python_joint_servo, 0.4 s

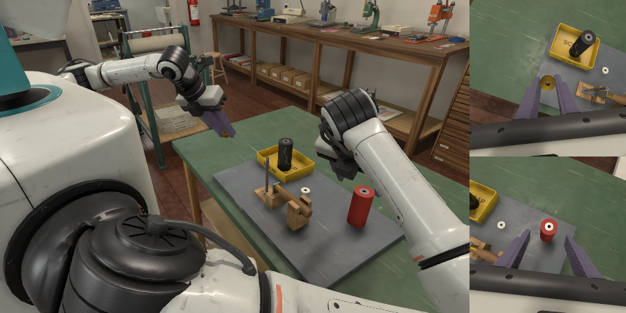R joints 58 54 -47 120 -129 92 53, 538 -264 170, 57 -2 -82, -4 -100 0, 70. L joints 83 40 -76 113 -117 84 81, 537 125 171, 49 -12 -86, 13 -97 20, 29. Torso joints 338. Base. Camera 15 -374 550, 62 56 -54, 65 -76 -4
right.servo_j([1.010, 0.938, -0.829, 2.090, -2.248, 1.611, 0.931])
right.gripper.move(0.070)
left.servo_j([1.451, 0.706, -1.324, 1.964, -2.036, 1.471, 1.405])
left.gripper.move(0.029)
torso.move(0.338)
base.move(0.000, 0.000, 0.000)

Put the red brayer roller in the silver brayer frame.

right.servo_j([0.975, 0.910, -0.861, 2.013, -2.306, 1.538, 0.901])
left.gripper.move(0.000)
